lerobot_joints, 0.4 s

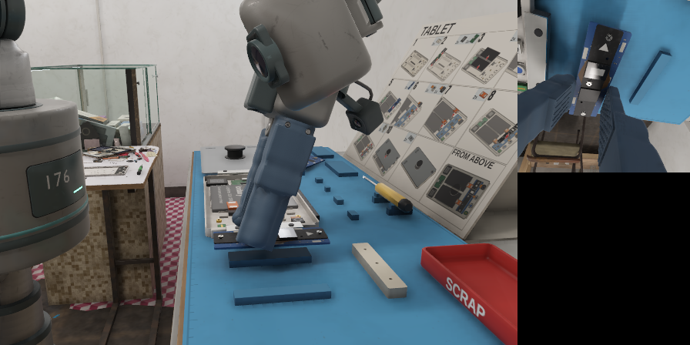R joints 21 55 74 -23 63 152, 596 -304 56, -27 -27 -93, 36 -92 16, 29. Torso joints 246. Base. Camera 675 -642 203, -21 94 -26, 98 22 0
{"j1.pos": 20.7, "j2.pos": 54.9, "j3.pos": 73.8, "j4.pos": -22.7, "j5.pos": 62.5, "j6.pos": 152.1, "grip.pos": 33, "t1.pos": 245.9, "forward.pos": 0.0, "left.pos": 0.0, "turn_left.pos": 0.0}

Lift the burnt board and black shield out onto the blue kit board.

{"j1.pos": 20.0, "j2.pos": 55.3, "j3.pos": 75.5, "j4.pos": -25.1, "j5.pos": 59.8, "j6.pos": 155.4, "grip.pos": 25, "t1.pos": 245.8, "forward.pos": -0.1, "left.pos": 0.0, "turn_left.pos": 0.0}
